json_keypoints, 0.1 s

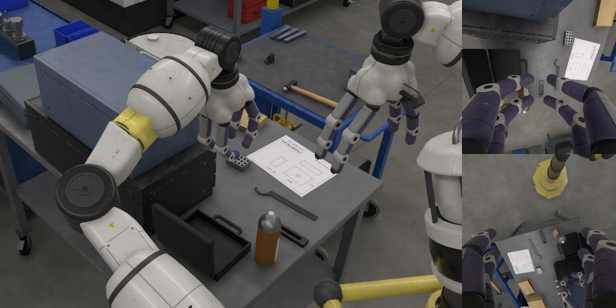R 536 -1 485, 0 0 -100, -37 93 0, 202, tips 29 -117 235, 29 116 235, -29 116 235, -29 -116 235. L 769 282 328, 13 -18 -98, 64 -73 22, 29, tips 29 30 233, 29 -24 231, -29 -25 232, -29 24 231. Camera -424 526 1269, 76 -15 -63, -16 -99 5
{"right": {"points": [536.5, -0.6, 604.7, 577.0, -104.2, 485.2, 495.9, 102.1, 484.3], "thumb": [29.5, -116.6, 234.6], "index": [29.5, 116.4, 234.7], "middle": [-29.5, 116.4, 234.7], "ring": [-29.5, -116.4, 234.7]}, "left": {"points": [753.2, 303.0, 444.6, 784.7, 263.8, 332.9, 753.2, 299.8, 322.1], "thumb": [29.4, 30.1, 232.5], "index": [29.5, -24.4, 231.3], "middle": [-29.5, -24.7, 231.5], "ring": [-29.5, 24.2, 231.4]}}

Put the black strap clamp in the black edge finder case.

{"right": {"points": [536.4, -0.5, 604.7, 577.0, -103.6, 484.7, 495.9, 102.7, 484.7], "index": [29.5, 116.3, 234.7], "middle": [-29.5, 116.3, 234.7], "ring": [-29.5, -116.3, 234.7]}, "left": {"points": [764.5, 243.3, 415.6, 792.7, 210.8, 299.0, 750.2, 259.5, 293.2], "thumb": [29.4, 35.7, 234.7], "index": [29.5, -34.8, 235.0], "middle": [-29.5, -35.1, 235.0], "ring": [-29.5, 34.8, 235.2]}}
